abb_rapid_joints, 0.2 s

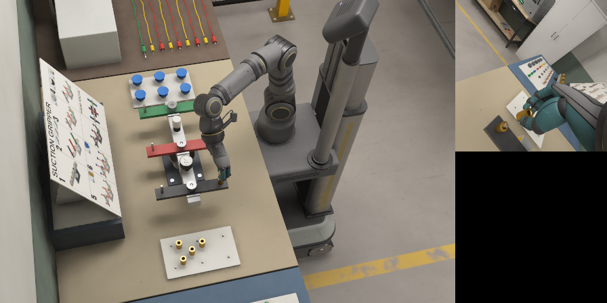R joints 13 2 47 91 32 71 -68, 335 298 1006, 1 0 -100, -9 100 0, 10, tips 12 28 104, 21 51 105, 5 50 105. Torso joints 390. Base. Camera 602 1211 2491, -17 -54 -82, -97 23 5
MoveAbsJ [12.6,2.3,47.0,90.6,32.1,70.8,-67.6], vmax, fine, tool0;
g_MoveTo 10.2;
Set_thumb [12.3,27.8,103.7];
Set_index [20.6,50.8,104.9];
Set_middle [5.2,50.2,105.1];
Set_torso [389.9];
Set_base [0.0,0.0,0.0];

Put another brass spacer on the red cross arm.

MoveAbsJ [18.8,-0.6,41.5,90.1,37.1,87.2,-85.5], vmax, fine, tool0;
g_MoveTo 0.0;
Set_thumb [14.3,39.2,100.0];
Set_index [18.8,44.4,103.2];
Set_middle [5.0,44.2,102.7];
Set_base [0.0,-0.1,0.0];
